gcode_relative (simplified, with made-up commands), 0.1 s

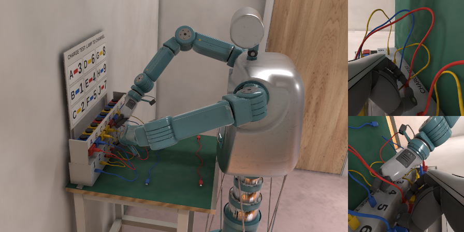R 595 0 146, 57 1 -82, -4 100 -2, 4, tips 18 34 106, 18 59 107, 7 45 63. L 594 52 51, 68 -4 -73, 8 100 2, 3, tips 19 -34 107, 18 -59 108, 6 -45 62. Base. Camera 155 1277 847, 13 -89 -43, -98 -17 5

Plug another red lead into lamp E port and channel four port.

T1 G91 G1 X0.0 Y0.0 Z0.0 A0.0 B0.0 C0.0 S0.0
T2 G91 G1 X1.2 Y-0.1 Z0.2 A0.0 B0.3 C-0.1 S0.0
